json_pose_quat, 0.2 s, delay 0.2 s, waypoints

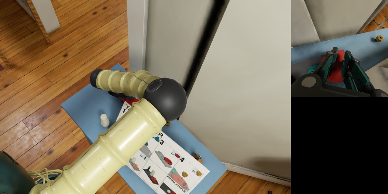R 737 -74 69, 44 -40 -80, -68 -73 -1, 21. Camera 298 -434 1167, 38 24 -89, 59 -80 4
{"arm": {"position": [0.737, -0.074, 0.069], "rotation": [0.111, 0.884, -0.347, 0.293], "gripper": 0.021}}

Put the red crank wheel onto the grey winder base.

{"arm": {"position": [0.737, -0.075, 0.055], "rotation": [0.113, 0.884, -0.347, 0.292], "gripper": 0.010}}
